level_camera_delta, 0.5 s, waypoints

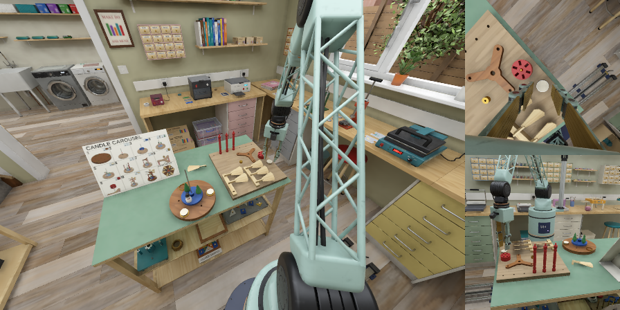R 252 678 776, 0 100 0, 91 0 -42, 52. Base. Camera 758, 0 65 76, 100 0 0

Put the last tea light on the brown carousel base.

R501527500 B500500500
